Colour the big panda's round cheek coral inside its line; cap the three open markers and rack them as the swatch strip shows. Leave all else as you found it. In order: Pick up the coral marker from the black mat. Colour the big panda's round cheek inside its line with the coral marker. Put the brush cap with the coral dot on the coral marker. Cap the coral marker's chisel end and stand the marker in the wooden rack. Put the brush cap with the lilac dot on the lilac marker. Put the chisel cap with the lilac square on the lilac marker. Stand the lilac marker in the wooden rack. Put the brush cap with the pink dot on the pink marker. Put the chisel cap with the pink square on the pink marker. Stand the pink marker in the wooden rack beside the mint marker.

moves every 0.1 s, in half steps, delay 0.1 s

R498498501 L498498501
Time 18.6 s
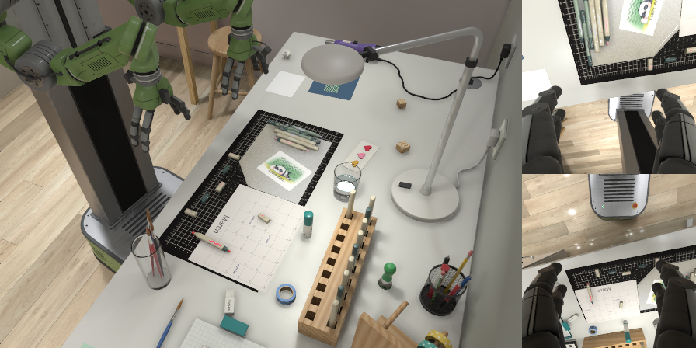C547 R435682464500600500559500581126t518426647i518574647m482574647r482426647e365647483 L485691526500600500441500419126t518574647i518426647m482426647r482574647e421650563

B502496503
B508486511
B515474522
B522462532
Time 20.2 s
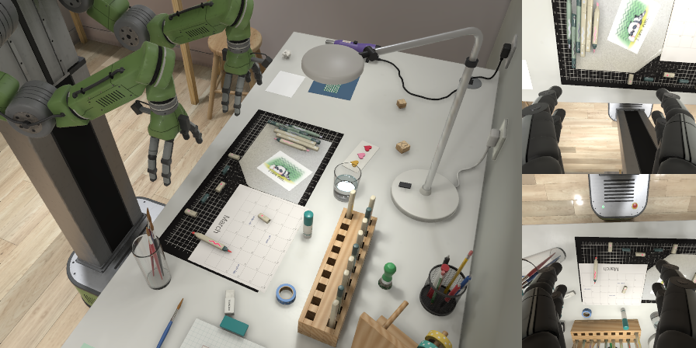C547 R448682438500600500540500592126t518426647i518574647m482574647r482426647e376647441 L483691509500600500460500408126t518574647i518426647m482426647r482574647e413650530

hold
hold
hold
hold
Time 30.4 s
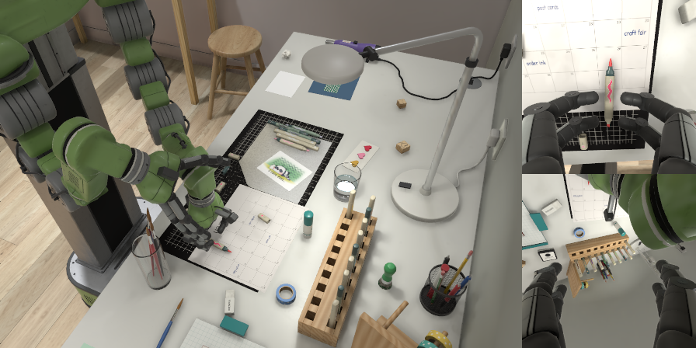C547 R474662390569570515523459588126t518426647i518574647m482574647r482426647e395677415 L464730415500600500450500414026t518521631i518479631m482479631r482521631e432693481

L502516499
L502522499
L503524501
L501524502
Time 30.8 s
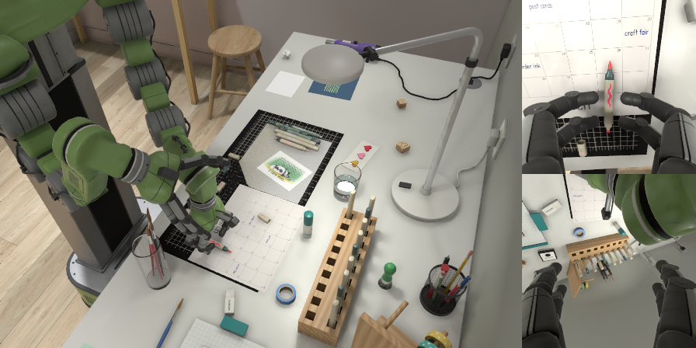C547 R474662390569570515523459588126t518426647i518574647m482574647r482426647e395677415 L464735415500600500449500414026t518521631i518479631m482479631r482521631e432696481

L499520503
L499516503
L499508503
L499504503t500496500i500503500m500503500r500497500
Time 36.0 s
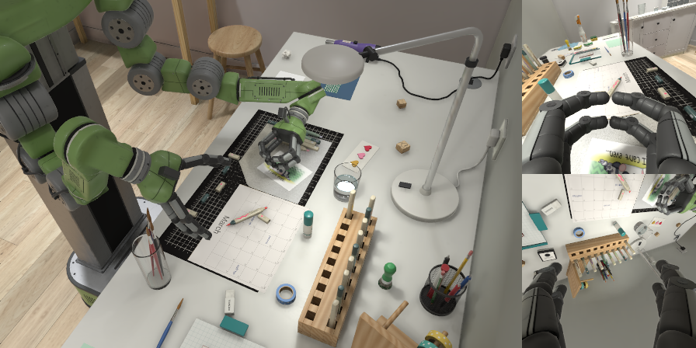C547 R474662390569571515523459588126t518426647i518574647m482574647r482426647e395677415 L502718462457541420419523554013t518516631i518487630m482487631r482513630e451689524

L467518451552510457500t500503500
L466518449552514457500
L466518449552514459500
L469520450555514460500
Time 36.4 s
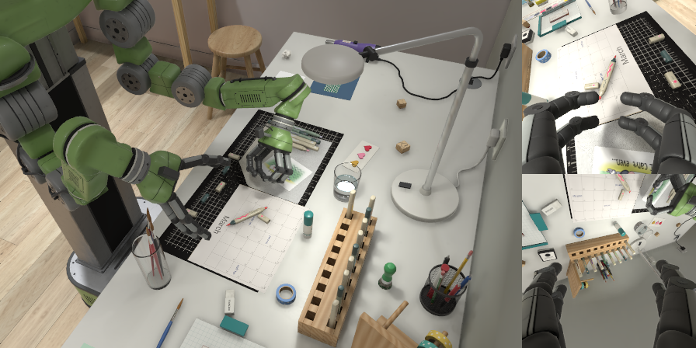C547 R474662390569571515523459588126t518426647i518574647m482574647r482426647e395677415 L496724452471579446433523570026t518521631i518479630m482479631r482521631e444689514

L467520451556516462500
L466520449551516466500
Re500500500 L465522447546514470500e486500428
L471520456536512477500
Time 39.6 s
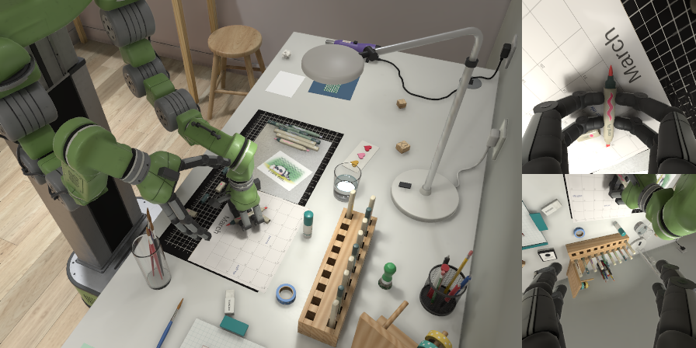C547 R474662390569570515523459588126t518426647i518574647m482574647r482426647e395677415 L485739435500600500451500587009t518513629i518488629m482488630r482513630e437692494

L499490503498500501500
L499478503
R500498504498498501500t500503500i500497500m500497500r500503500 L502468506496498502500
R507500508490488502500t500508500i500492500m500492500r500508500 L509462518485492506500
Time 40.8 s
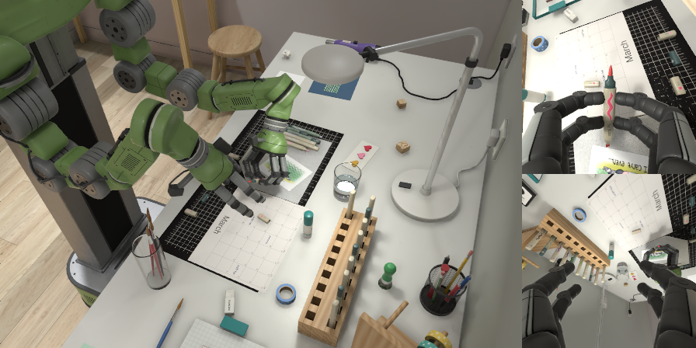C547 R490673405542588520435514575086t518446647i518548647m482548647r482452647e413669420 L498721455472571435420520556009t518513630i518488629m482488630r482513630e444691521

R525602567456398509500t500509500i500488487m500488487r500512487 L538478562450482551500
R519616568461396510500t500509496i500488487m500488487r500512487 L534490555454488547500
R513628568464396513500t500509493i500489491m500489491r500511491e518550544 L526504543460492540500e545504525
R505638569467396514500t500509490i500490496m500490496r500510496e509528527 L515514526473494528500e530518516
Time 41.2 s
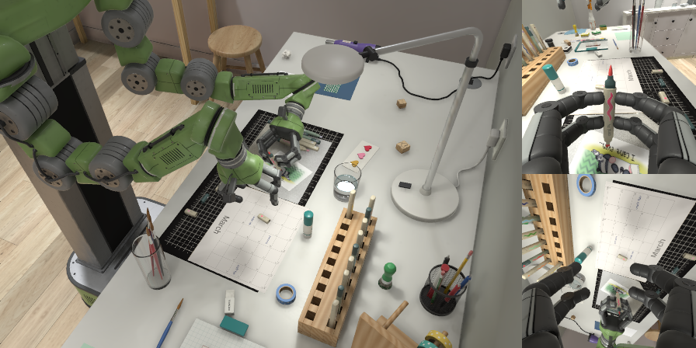C547 R495697420520597514402520501058t518457645i518531633m482531633r482468633e419677429 L506717468462530413409506541009t518513630i518488629m482488630r482513630e454690529

R499638567471398514500t500511488r500509499e498514527 L505518513486496514500e516520508
R495622556479412511500t500510491i500495500m500495500r500505500 L497512503495500504500
R493598542484430509500t500508494i500495500m500495500r500505500 L496504500498500501500
R495562526490456506500t500506498
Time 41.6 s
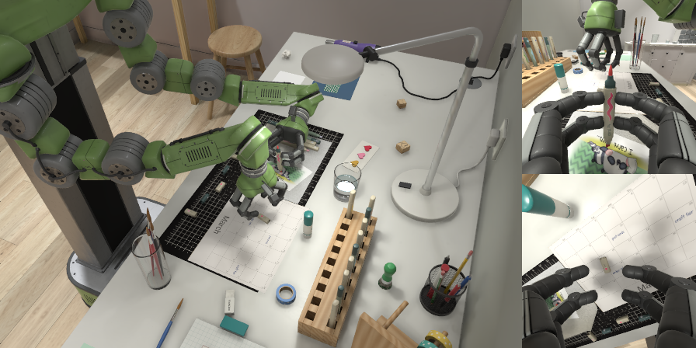C547 R495726433502600503425504434037t518470632i518523631m482523631r482477631e419684438 L507720470461517409408500539009t518513630i518488629m482488630r482513630e456693530

R496526512496480502500t500505500
R497506503500494500500t500506500
Rt500504499i500498499m500498499r500502499
R497498499t500505498i500494497m500494497r500506497
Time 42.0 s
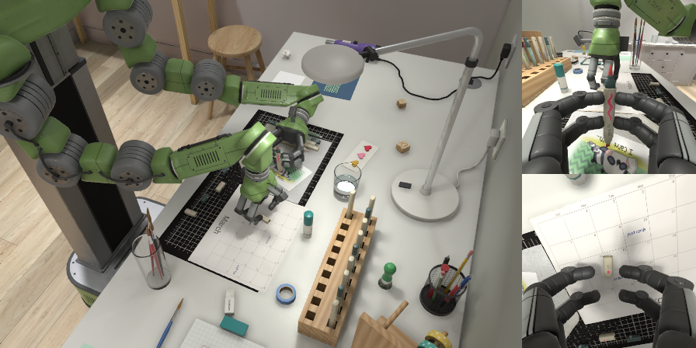C547 R495732435500600500436500423027t518477631i518520631m482520631r482480631e420689439 L507720470462517409408500539009t518513630i518488629m482488630r482513630e456693530

Rt500500499i500499500m500499500r500501500
Rt500501501i500501501m500501501r500498501
hold
hold
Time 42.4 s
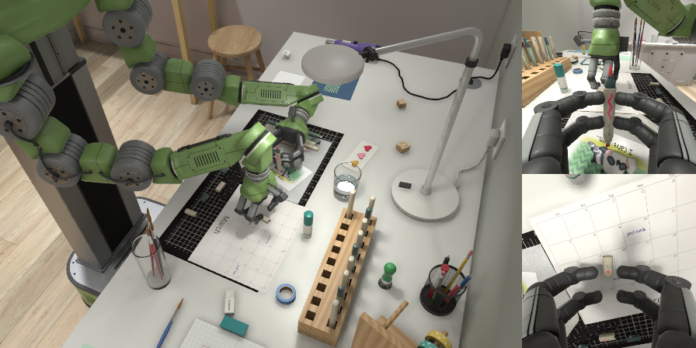C547 R495732435500600500435500424023t518479630i518518630m482518630r482481630e420689439 L507720470462517409408500539009t518513630i518488629m482488630r482513630e456693530

Ri500501500m500501500
R497498497 L497498497
hold
R498498496
hold
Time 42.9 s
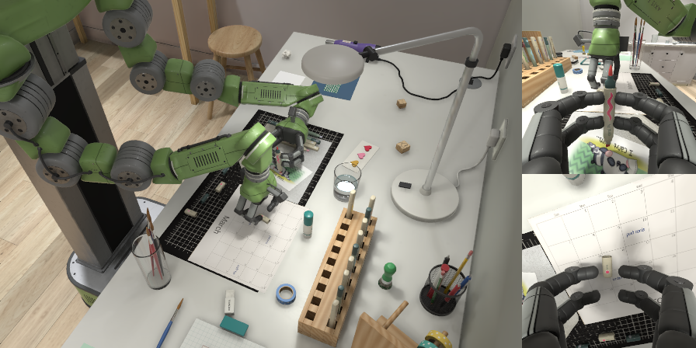C547 R495732435500600500435500424024t518480631i518520631m482520631r482480631e420689438 L507720470462517409408500539009t518513630i518488629m482488630r482513630e456693530

R497498499
hold
L498502501
L498508505
L499510507
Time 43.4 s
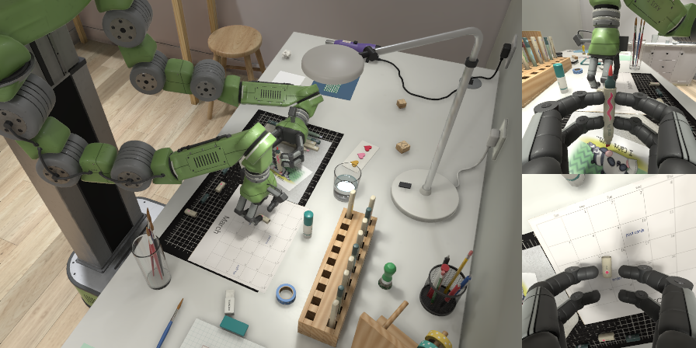C547 R495732435500600500435500424024t518480631i518520631m482520631r482480631e420689438 L507721470462517409408500539009t518513630i518488629m482488630r482513630e456693530

L498506505
L497504503
L496506502
hold
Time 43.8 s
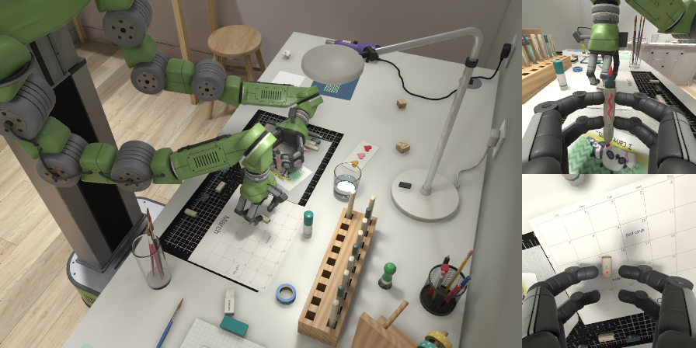C547 R495732435500600500435500424024t518480631i518520631m482520631r482480631e420689438 L507722471462517409408500539009t518513630i518488629m482488630r482513630e456694530

L497498499
L496492495
L494486490
L494484490
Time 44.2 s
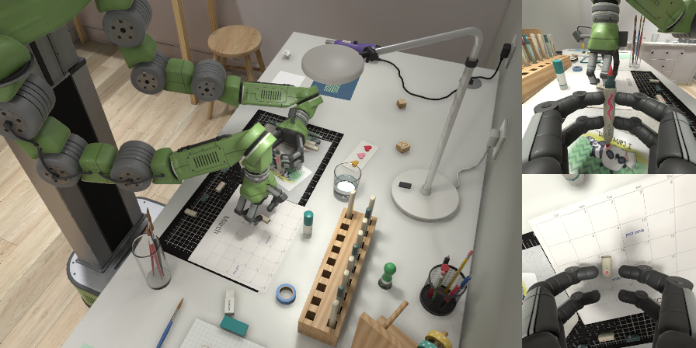C547 R495732435500600500435500424024t518480631i518520631m482520631r482480631e420689438 L507722471462517409408500539009t518513630i518488629m482488630r482513630e455693530

hold
L497496497
L497498499
hold
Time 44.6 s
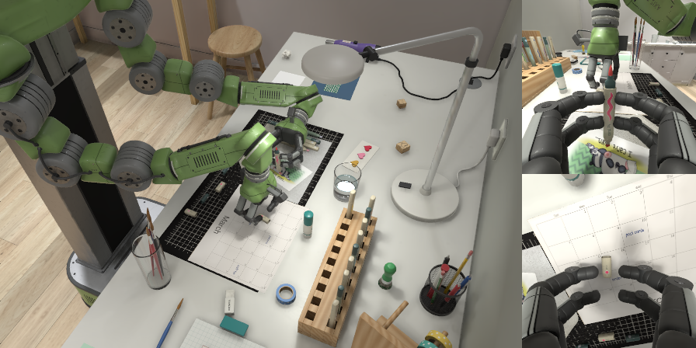C547 R495732435500600500435500424024t518480631i518520631m482520631r482480631e420689438 L507720470462517409408500539009t518513630i518488629m482488630r482513630e455693530

hold
L502504504
L505508507
L505508507
L502506506
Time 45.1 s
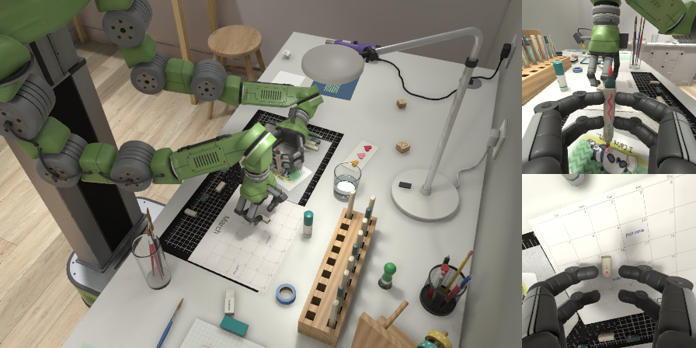C547 R495732435500600500435500424024t518480631i518520631m482520631r482480631e420689438 L508722471462517409408500539009t518513630i518488629m482488630r482513630e457693530

L499506503
L497504499
L497500499
L497498499
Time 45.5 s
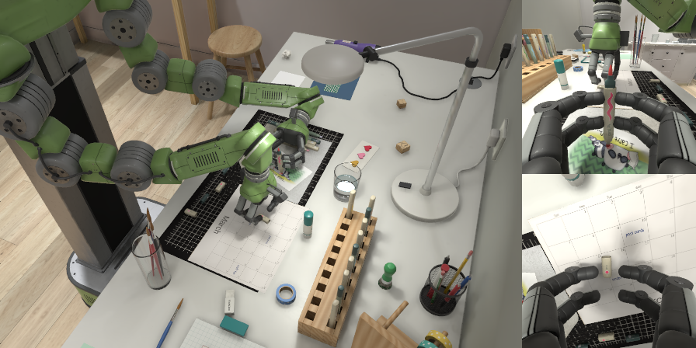C547 R495732435500600500435500424024t518480631i518520631m482520631r482480631e420689438 L508722471462517409408501539009t518513630i518488629m482488630r482513630e457693530

L498496501
hold
L496500502
L496504500
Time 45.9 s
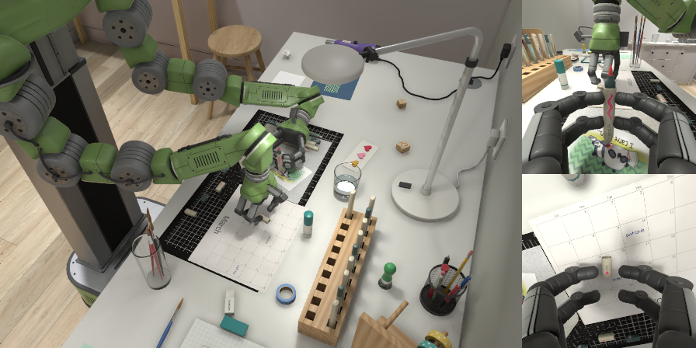C547 R495732435500600500435500424024t518480631i518520631m482520631r482480631e420689438 L508722471462517409408500539009t518513630i518488629m482488630r482513630e457693530

L497500499
L497498499
L496496502
hold
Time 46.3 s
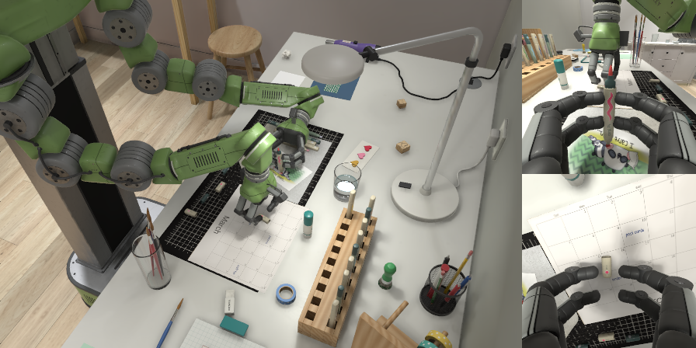C547 R495732435500600500435500424024t518480631i518520631m482520631r482480631e420689438 L508722472462517409408500539009t518513630i518488629m482488630r482513630e457693530

L496500500
L496504500
L496500500
L496498500
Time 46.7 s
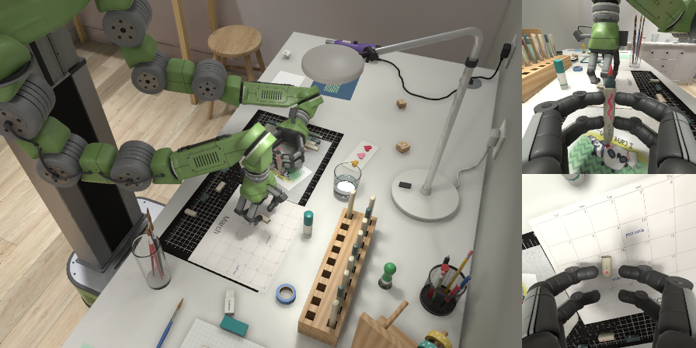C547 R495732435500600500435500424024t518480631i518520631m482520631r482480631e420689438 L508722472462517409408501539009t518513630i518488629m482488630r482513630e456693530

L496496500
hold
L496500500
L496504500
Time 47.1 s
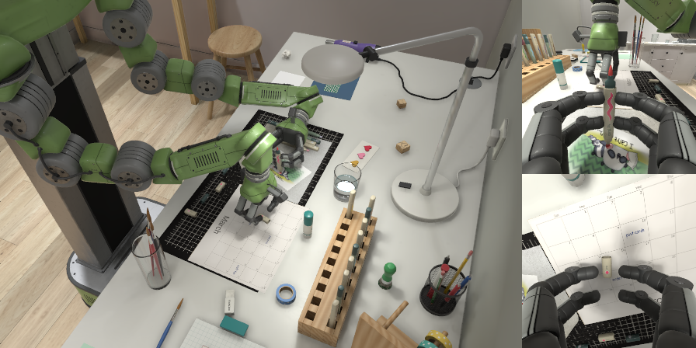C547 R495732435500600500435500424024t518480631i518520631m482520631r482480631e420689438 L507722472462517409408500539009t518513630i518488629m482488630r482513630e456693530

L497500499
L498498501
L496496500
hold
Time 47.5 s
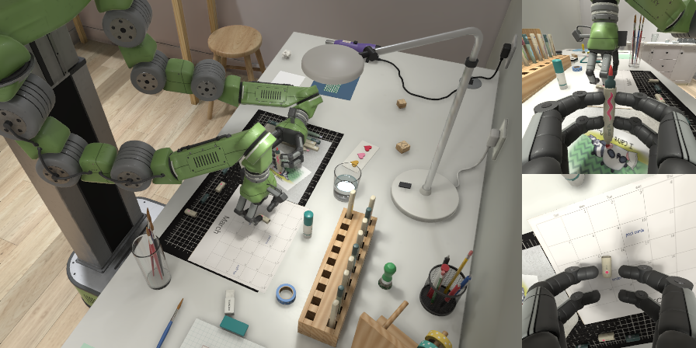C547 R495732435500600500435500424024t518480631i518520631m482520631r482480631e420689438 L507722472462517409408500539009t518513630i518488629m482488630r482513630e456693531

L496500500
L496504500
L497500499
L497496497
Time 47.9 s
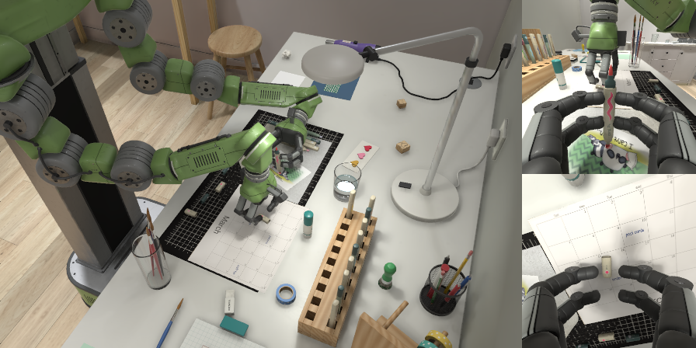C547 R495732435500600500435500424024t518480631i518520631m482520631r482480631e420689438 L507722472462517409408501539009t518513630i518488629m482488630r482513630e455694531

L496490491
L497484486
L498486490
hold
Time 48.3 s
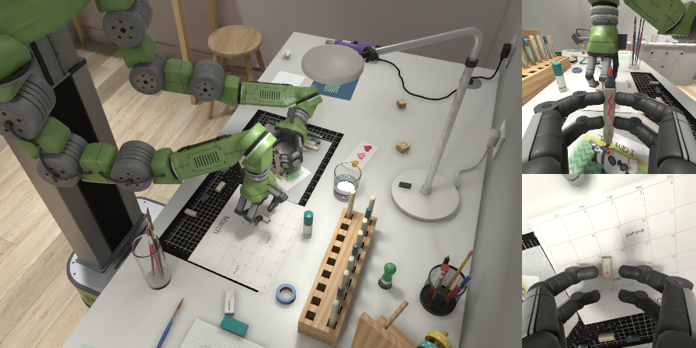C547 R495732435500600500435500424024t518480631i518520631m482520631r482480631e420689438 L506720470462517409408500539009t518513630i518488629m482488630r482513630e455693530

hold
hold
L497498499
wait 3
L494504507
L492508512
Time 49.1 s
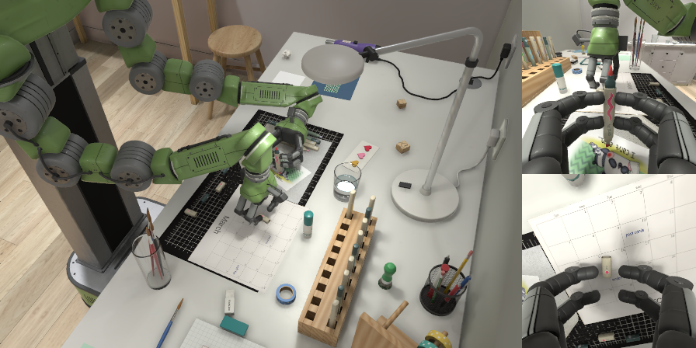C547 R495732435500600500435500424024t518480631i518520631m482520631r482480631e420689438 L506721470462517409408500539009t518513630i518488629m482488630r482513630e455693530

L492508512
L492506507
L494506502
L497504499
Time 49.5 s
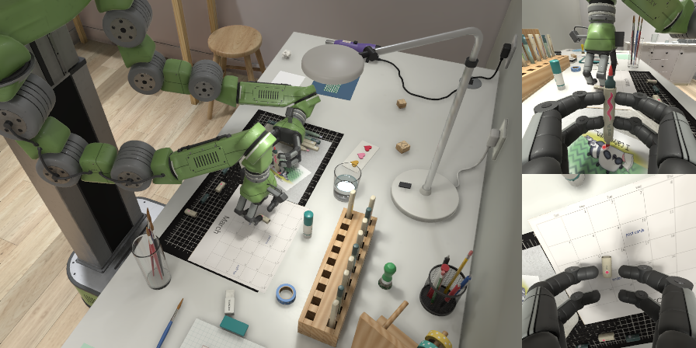C547 R495732435500600500435500424024t518480631i518520631m482520631r482480631e420689438 L505722472462517409408501539009t518513630i518488629m482488630r482513630e454694531

L497500499
L497498499
L497496499
hold
L497500497
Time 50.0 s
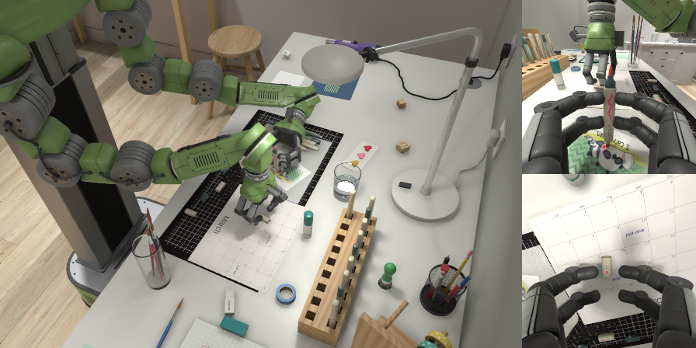C547 R495732435500600500435500424024t518480631i518520631m482520631r482480631e420689438 L505722472462517409408500539009t518513630i518488629m482488630r482513630e454694531

L497504499
L497500499
L497498499
L499496498
